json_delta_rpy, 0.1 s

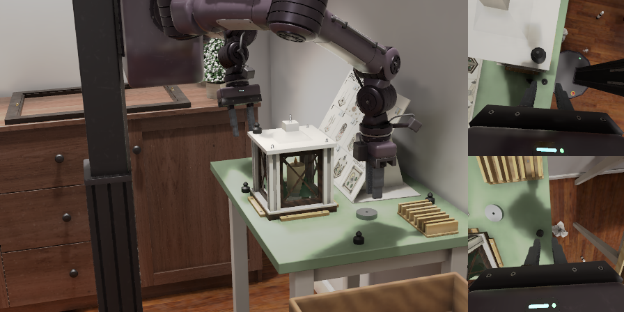R 455 -338 132, 0 0 -100, 2 -100 0, 22. L 259 79 173, 3 -34 -94, -99 -11 1, 35. Base. Camera -124 -1646 682, 19 93 -31, 98 -21 -4

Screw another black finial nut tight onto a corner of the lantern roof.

{"left": {"position": {"x": 0.1, "y": 0.0, "z": -11.7}}}
